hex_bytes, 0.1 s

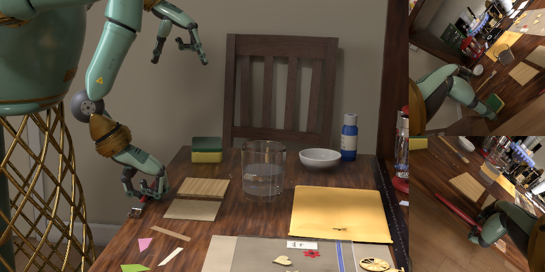R -103 399 1013, -4 99 17, 98 7 -16, 1, tips 15 28 90, 15 47 91, 5 37 58. L -48 175 1194, 0 100 0, -98 0 18, 61, tips 13 11 103, 13 -89 104, 5 -36 62. Camera 397, 0 27 96, 100 0 0

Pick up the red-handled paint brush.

8028237BF8047FF807FFD80081A7F38007F37F38018007E88007EB80186C85988F6948007C07E680084D7CD800800800
